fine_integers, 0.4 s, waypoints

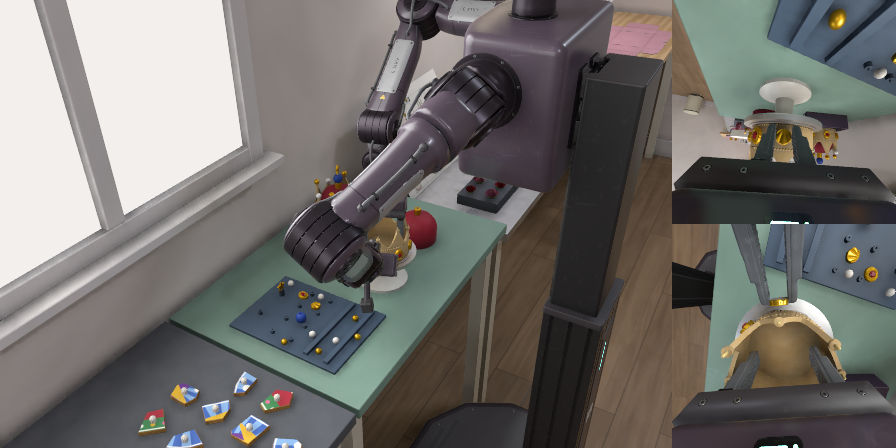R 351 8 120, 0 -1 -100, 93 38 -1, 70. L 319 88 108, 30 -75 -59, 93 37 1, 22. Base. Camera -296 1084 966, 49 -68 -54, -83 -56 -5
35066,792,11953,17536,26029,-136,7042,31858,8756,10837,12862,18860,-6455,2228,0,0,0

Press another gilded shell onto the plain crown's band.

35098,759,11946,17539,26031,-134,7042,32266,7992,10785,12884,18867,-6452,2005,5,-2,-1
